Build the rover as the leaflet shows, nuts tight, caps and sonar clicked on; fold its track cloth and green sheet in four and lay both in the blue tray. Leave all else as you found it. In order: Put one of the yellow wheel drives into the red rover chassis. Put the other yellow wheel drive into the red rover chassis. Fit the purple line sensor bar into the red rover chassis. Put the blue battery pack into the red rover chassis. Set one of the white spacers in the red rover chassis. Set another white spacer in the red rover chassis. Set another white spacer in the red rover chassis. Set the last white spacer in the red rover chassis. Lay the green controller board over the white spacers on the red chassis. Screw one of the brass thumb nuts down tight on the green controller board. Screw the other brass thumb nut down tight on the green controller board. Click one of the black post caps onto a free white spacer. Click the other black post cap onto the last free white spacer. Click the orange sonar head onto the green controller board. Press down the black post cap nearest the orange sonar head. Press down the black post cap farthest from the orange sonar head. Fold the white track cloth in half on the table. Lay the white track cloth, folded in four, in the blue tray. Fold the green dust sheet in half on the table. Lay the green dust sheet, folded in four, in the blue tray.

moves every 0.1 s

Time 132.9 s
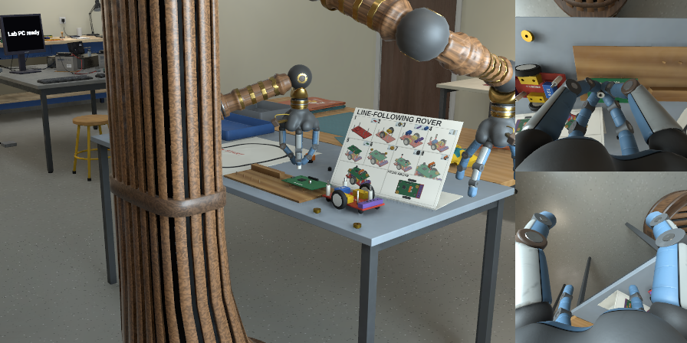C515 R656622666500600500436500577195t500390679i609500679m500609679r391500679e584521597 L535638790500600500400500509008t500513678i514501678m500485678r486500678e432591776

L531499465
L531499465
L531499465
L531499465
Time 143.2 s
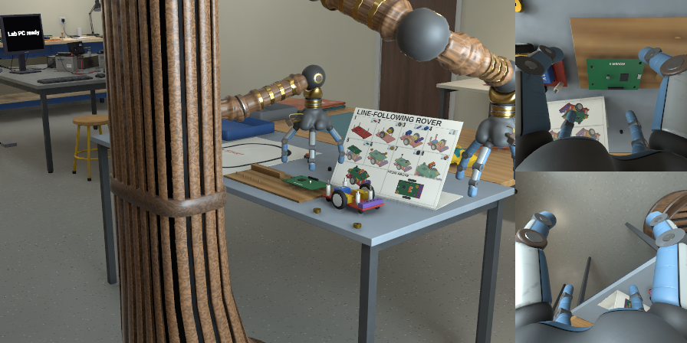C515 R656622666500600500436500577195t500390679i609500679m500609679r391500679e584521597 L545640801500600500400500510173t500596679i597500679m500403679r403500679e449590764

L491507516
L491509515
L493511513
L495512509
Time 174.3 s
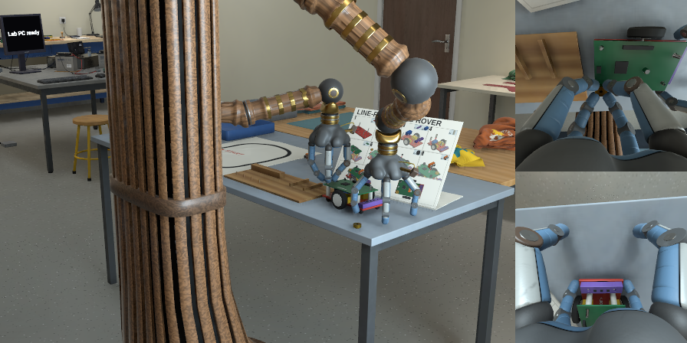C515 R596663732500600500401500516152t500414679i586500679m500586679r414500679e590550637 L557647771500600500599500486017t500518679i518500678m499481679r481500678e454589757

hold
L498500500
L498501500
L499502500
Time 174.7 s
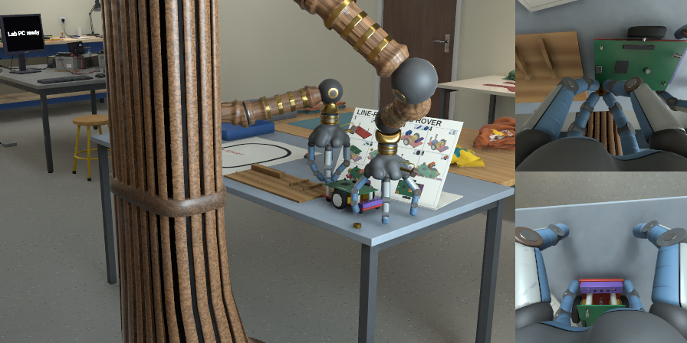C515 R596663732500600500401500516152t500414679i586500679m500586679r414500679e590550637 L556647771500600500599500486017t500518679i518500678m500481679r481500678e453590758

L499502500
hold
hold
hold
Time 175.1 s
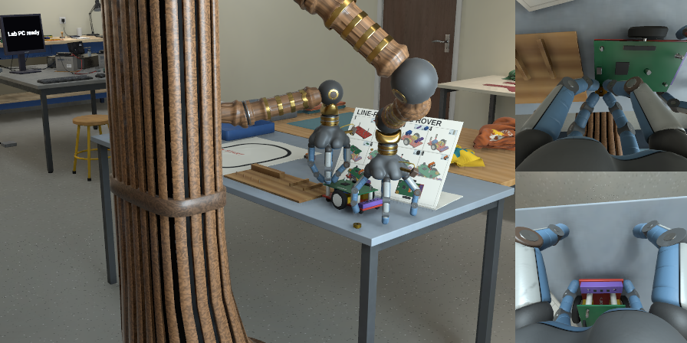C515 R596663732500600500401500516152t500414679i586500679m500586679r414500679e590550637 L556648771500600500599500486017t500518679i518500679m500481679r481500678e453590758

hold
hold
L498500500
L498501500
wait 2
L499501500500520500500
L499501500500541500500
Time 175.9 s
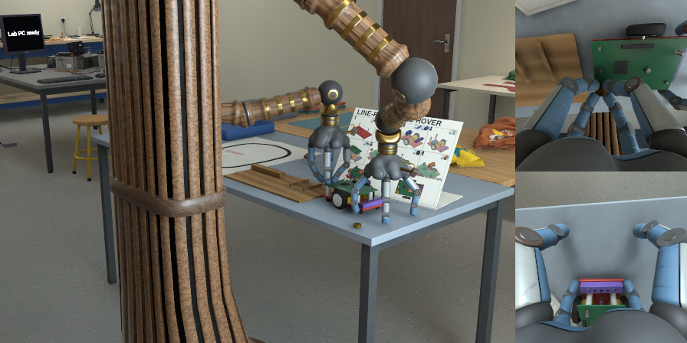C515 R596663732500600500401500516152t500414679i586500679m500586679r414500679e590550637 L556649771500600500596500474017t500518679i518500679m499481679r481500678e453590758

L498501500500547500500
L498501500500548500500
L499501501500548500500
L498501501500548500500
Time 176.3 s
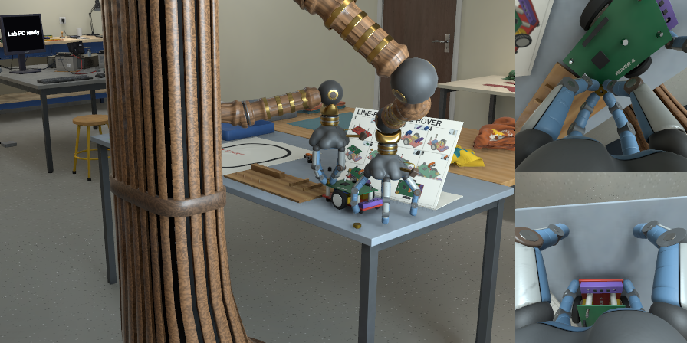C515 R596663732500600500401500516152t500414679i586500679m500586679r414500679e590550637 L556649771500600500554500416017t500518679i518500679m499481679r481500678e453590759

L498501501500547500500
L499501501500547500500
L499501501500548500500
L499501501500548500500t499487494m502519490r518498490
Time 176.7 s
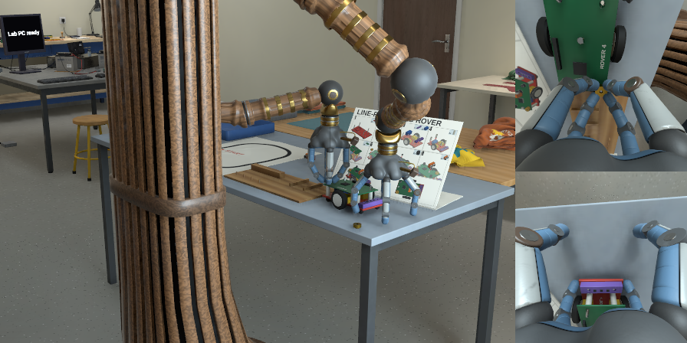C515 R596663732500600500401500516152t500414679i586500679m500586679r414500679e590550637 L556649771500600500484500401017t500518679i518500679m499481679r481500678e453590760

L499501501500548500500t499487493i484502491
L499501501500547500500
L499501501500538500500
L499501501500519500500
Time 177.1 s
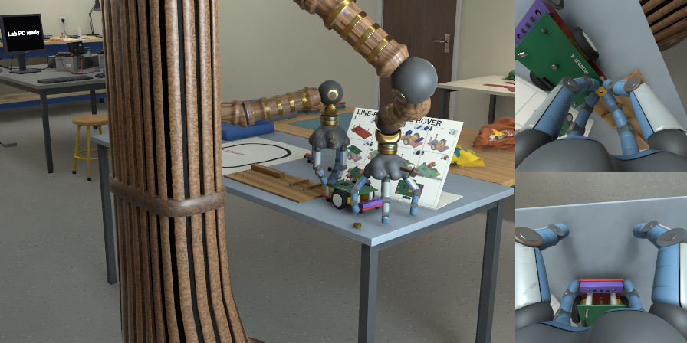C515 R596663732500600500401500516152t500414679i586500679m500586679r414500679e590550637 L556649771500600500426500432017t500518679i518501679m500481679r481500678e453590761

L499501501500505500500
hold
hold
L499501501500520500500
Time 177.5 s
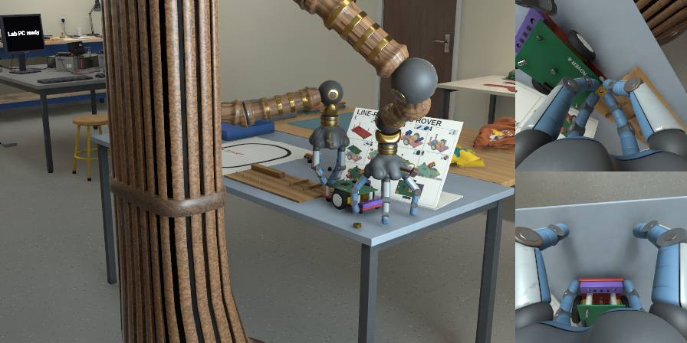C515 R596663732500600500401500516152t500414679i586500679m500586679r414500679e590550637 L556649771499600500423500436017t500518679i518501679m500481679r481500678e453590761

L499501501500541499500
L499501501500547499500
L499501501500548500500
L499501501500548500500
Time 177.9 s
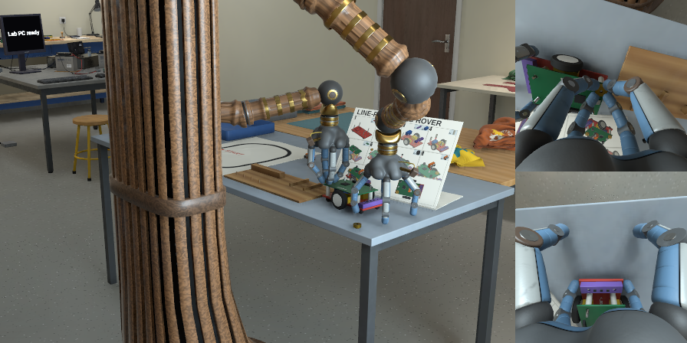C515 R596663732500600500401500516152t500414679i586500679m500586679r414500679e590550637 L556649771500600500400500498017t500518679i518501679m500481679r481500678e453590761

L499501501500548500500e502500497
L499501500500548500500
L499501500500547500500
L499501500500547499500
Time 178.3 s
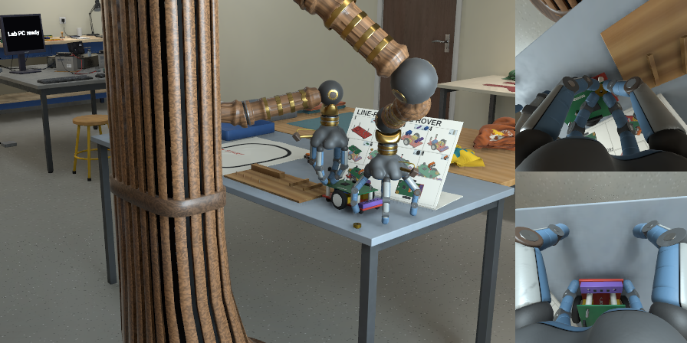C515 R596663732500600500401500516152t500414679i586500679m500586679r414500679e590550637 L556649771499600500424500565017t500518679i518501679m500481679r481500678e453590761

L499501500500548499500
L499501500500548500500
L499501500500548500500
L499501500500548500500
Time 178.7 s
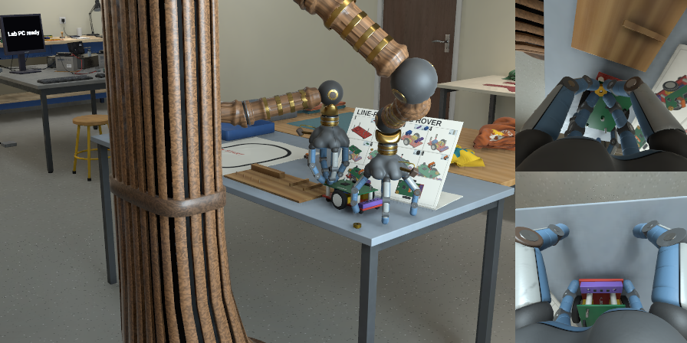C515 R596663732500600500401500516152t500414679i586500679m500586679r414500679e590550637 L556649771500600500487500599017t500518679i519501679m500481679r481500678e453590762

L499501500500547499500
L499501500500547499500t499487493i483500491m499518490r517499491
L499501500500548500500
L499501500500548500500
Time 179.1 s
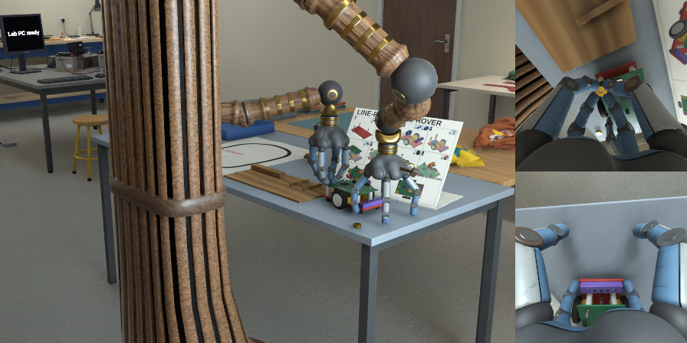C515 R596663732500600500401500516152t500414679i586500679m500586679r414500679e590550637 L556649771500600500556500583017t500518679i518500679m500481679r481500678e453590762

L499501500500548500500
L499501500500543500500
L499501500500525500500
L499501500500508499500
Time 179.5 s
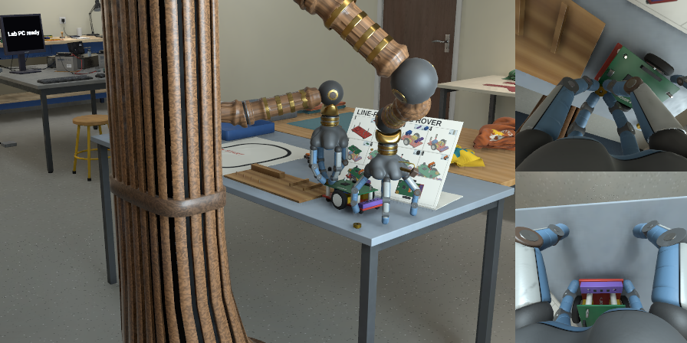C515 R596663732500600500401500516152t500414679i586500679m500586679r414500679e590550637 L556649771499600500592500538017t500518679i518500679m499481679r481500678e453590763

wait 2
Lt499491495i488501494m501513493r513499493
L499500500t500497498i497500498m500504498r504500498
Lt500501500i501500500m500499500r499500500
Lt500501500i501500500m500499500r499500500
Lt500502500i501500500m500499500r498500500
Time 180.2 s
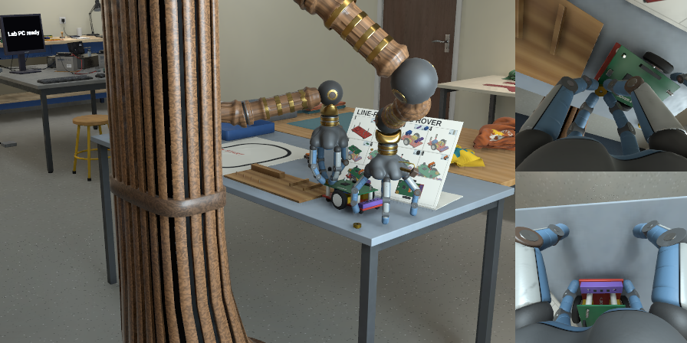C515 R596663732500600500401500516152t500414679i586500679m500586679r414500679e590550637 L556649771500600500593500537022t500520679i520500679m499478679r479500679e453590763

Lt500502500i502500500m500498500r498500500
Lt500507500i506500500m500495500r494500500
Lt500505500r495500500
Li504500500r497500500
L498499500500494500500m500499500
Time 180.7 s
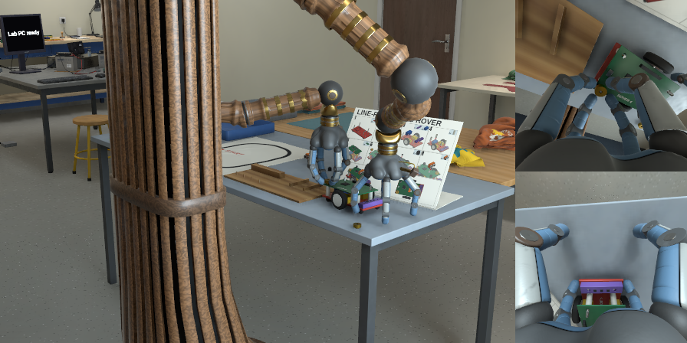C515 R596663732500600500401500516152t500414679i586500679m500586679r414500679e590550637 L556649771500600500593500537032t500526679i526500679m499474679r474500679e453590763

L498499500500476500500
L499499500500461500500
L499499500500455500500e504499495
L499499500500454500500
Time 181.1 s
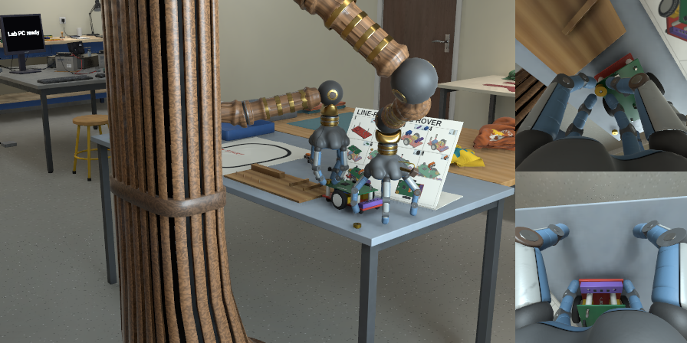C515 R596663732500600500401500516152t500414679i586500679m500586679r414500679e590550637 L556649771500600500563500578032t500526679i526500679m499474679r474500679e453590762

L499500499500454500500
L499500501500454500500
L499499500500454500500
L498499500500454500500
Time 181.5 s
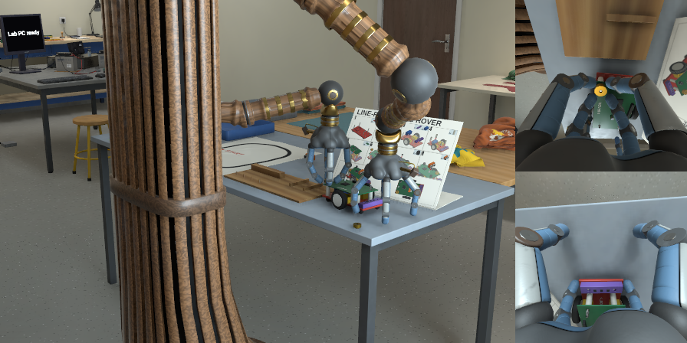C515 R596663732500600500401500516152t500414679i586500679m500586679r414500679e590550637 L556649771500600500496500600032t500526679i526500679m499474679r474500679e453590761

L498500500500454500500
L499500500500454500500
L499499500500454500500
L499499501500454500500
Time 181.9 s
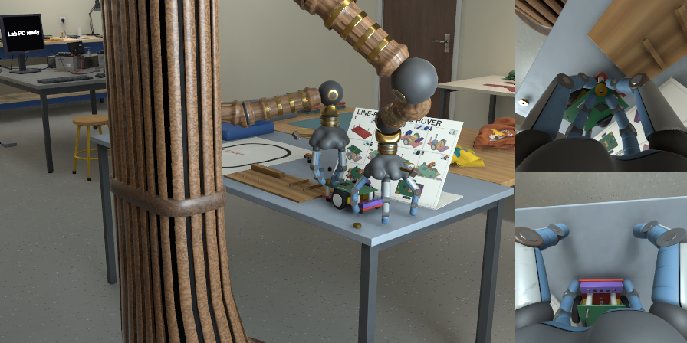C515 R596663732500600500401500516152t500414679i586500679m500586679r414500679e590550637 L556649771500600500431500573032t500526679i526500679m499474679r474500679e453590761

L499499501500454500500
L499499500500454500500
L498500500500454500500
L498500500500454500500
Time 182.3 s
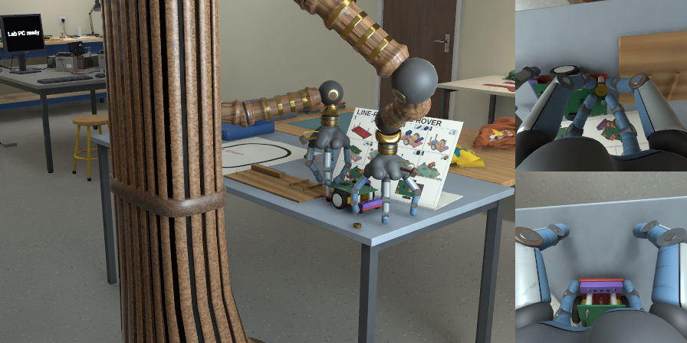C515 R596663732500600500401500516152t500414679i586500679m500586679r414500679e590550637 L556649771499600500400499509032t500526679i526500679m499474679r474500679e453590761

L499499500500455499500e502500495
L499499500500455499500
L498499499500454500500
L498500501500454500500
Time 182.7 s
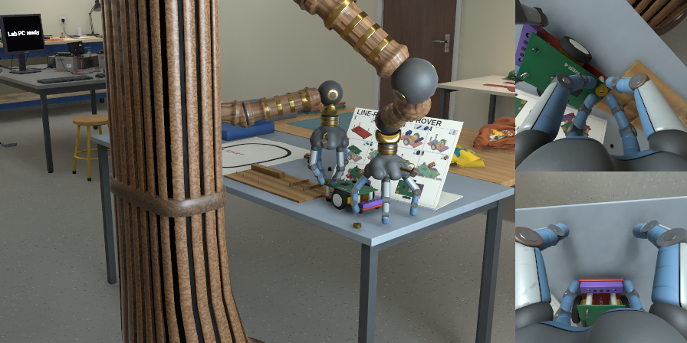C515 R596663732500600500401500516152t500414679i586500679m500586679r414500679e590550637 L556649771500600500419500442032t500526679i526500679m499474679r474500679e453590760

L499500500500454500500
L499499500500454500500
L499499500500454500500
L498499500500454500500
